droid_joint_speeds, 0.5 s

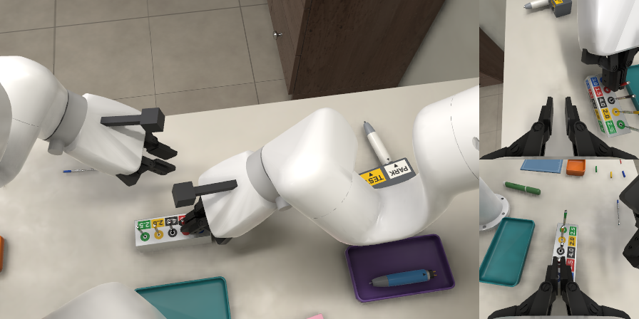R joints 33 30 34 118 80 14 -121, 294 219 78, -16 69 -71, 97 23 0, 3. L joints -31 0 17 146 48 61 -143, 394 276 98, -6 -68 -73, -100 9 0, 18. Camera 77 166 768, 42 -2 -91, -5 -100 0

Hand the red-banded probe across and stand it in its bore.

[-0.01, -0.03, 0.00, 0.02, -0.01, 0.01, 0.01, 0.80, -0.17, 0.21, -0.20, -0.20, -0.23, 0.07, -0.10, 0.80]
